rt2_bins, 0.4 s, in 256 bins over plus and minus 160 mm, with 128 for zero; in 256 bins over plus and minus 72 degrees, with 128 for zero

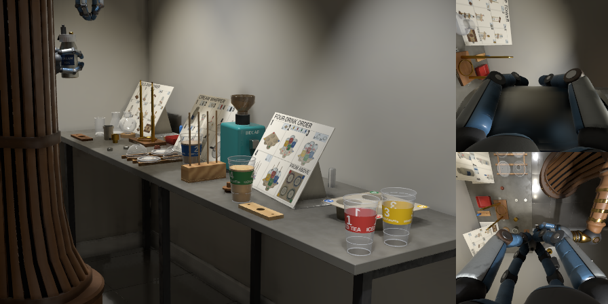R 495 -88 626, 1 -1 -100, 3 100 -1, 11, tips 0 -14 178, 15 0 178, 0 17 178, -16 0 178. L 567 1 423, 70 -71 1, 50 50 71, 39, tips 0 32 174, 25 2 173, -3 -26 173, -25 -2 172. Base. Camera -2407 -1308 604, 96 19 -19, 19 -98 1

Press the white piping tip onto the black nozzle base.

0 151 192 143 128 128 128 255 128 128 128 128 128 128 128 128 128 128 128 128 128 128 128 128 128 128 223 128 128 128 128 128 128 128 128 128 128 128 128 128 128 128
